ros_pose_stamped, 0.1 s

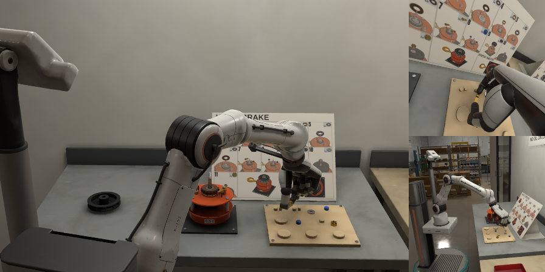R 697 -243 866, -13 2 -99, 96 -24 -13, 15, tips 25 41 155, 25 91 156, 9 64 89, -14 60 80, -31 59 72. Base. Camera -734 -374 1648, 90 26 -36, 27 -96 0
pose: {position: {x: 0.6970, y: -0.2431, z: 0.8664}, orientation: {x: -0.787, y: -0.614, z: 0.045, w: 0.048}}
gripper: {position: 0.0153}
thumb: {thumb_x: 0.0247, thumb_y: 0.0407, thumb_z: 0.1550}
index: {index_x: 0.0249, index_y: 0.0909, index_z: 0.1561}
middle: {middle_x: 0.0091, middle_y: 0.0637, middle_z: 0.0893}
ring: {ring_x: -0.0145, ring_y: 0.0600, ring_z: 0.0799}
little: {little_x: -0.0310, little_y: 0.0593, little_z: 0.0724}
base: {forward: 0.0000, left: 0.0000, turn_left: 0.000}

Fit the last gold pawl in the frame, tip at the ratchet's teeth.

pose: {position: {x: 0.6920, y: -0.2411, z: 0.8672}, orientation: {x: -0.737, y: -0.673, z: 0.051, w: 0.026}}
gripper: {position: 0.0002}
thumb: {thumb_x: 0.0253, thumb_y: 0.0485, thumb_z: 0.1523}
index: {index_x: 0.0259, index_y: 0.0842, index_z: 0.1538}
middle: {middle_x: 0.0091, middle_y: 0.0637, middle_z: 0.0892}
ring: {ring_x: -0.0148, ring_y: 0.0604, ring_z: 0.0795}
little: {little_x: -0.0302, little_y: 0.0587, little_z: 0.0725}
base: {forward: -0.0001, left: 0.0001, turn_left: 0.000}
